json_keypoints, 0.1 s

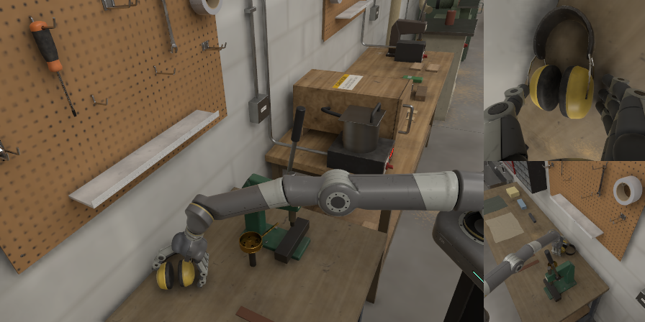R 882 -337 59, 41 -9 -91, -88 20 -42, 133, tips 0 -79 177, 30 78 179, 0 78 179, -30 78 179. Camera 784 518 1007, -15 -82 -55, -97 23 -9
{"arm": {"points": [833.2, -326.1, 168.3, 950.0, -352.9, 91.5, 814.8, -321.6, 27.2], "thumb": [0.0, -78.7, 177.5], "index": [30.3, 77.8, 178.9], "middle": [0.0, 77.6, 178.9], "ring": [-30.3, 77.8, 178.9]}}

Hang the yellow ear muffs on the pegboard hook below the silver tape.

{"arm": {"points": [823.4, -323.4, 173.1, 935.7, -349.3, 90.0, 798.1, -317.6, 33.4], "thumb": [0.0, -78.1, 176.5], "index": [30.3, 76.8, 178.9], "middle": [0.0, 77.0, 178.4], "ring": [-30.3, 76.8, 179.0]}}
